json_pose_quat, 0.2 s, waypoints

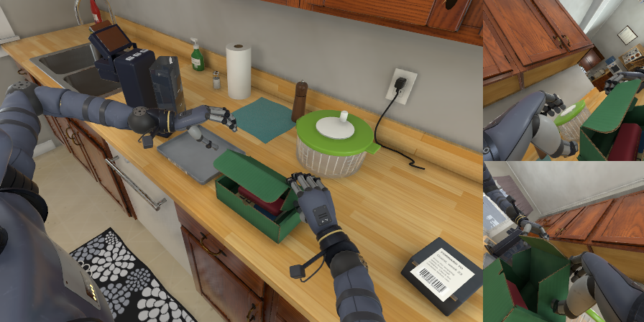R 605 -78 135, 40 82 -42, 6 43 90, 52, tips 14 12 124, 21 79 125, 4 79 125, -12 73 122, -27 75 109. L 565 152 205, 56 -48 -68, -56 38 -73, 65, tips 15 -6 125, 21 -87 125, 4 -87 125, -13 -87 122, -27 -89 109. Base. Camera 176 -376 685, 49 57 -66, 75 -66 -1
{"right": {"position": [0.605, -0.078, 0.135], "rotation": [0.155, 0.134, 0.831, 0.517], "gripper": 0.052, "thumb": [0.014, 0.012, 0.124], "index": [0.021, 0.079, 0.125], "middle": [0.004, 0.079, 0.125], "ring": [-0.012, 0.073, 0.122], "little": [-0.027, 0.075, 0.109]}, "left": {"position": [0.565, 0.152, 0.205], "rotation": [0.156, -0.413, 0.817, -0.371], "gripper": 0.065, "thumb": [0.015, -0.006, 0.125], "index": [0.021, -0.087, 0.125], "middle": [0.004, -0.087, 0.125], "ring": [-0.013, -0.087, 0.122], "little": [-0.027, -0.089, 0.109]}, "base": [0.000, 0.000, 0.000]}

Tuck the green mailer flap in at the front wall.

{"right": {"position": [0.605, -0.078, 0.134], "rotation": [0.155, 0.134, 0.830, 0.518], "gripper": 0.051, "thumb": [0.015, 0.014, 0.124], "index": [0.021, 0.078, 0.125]}, "left": {"position": [0.560, 0.153, 0.216], "rotation": [0.142, -0.466, 0.809, -0.330], "thumb": [0.015, -0.007, 0.125], "ring": [-0.013, -0.088, 0.122]}}
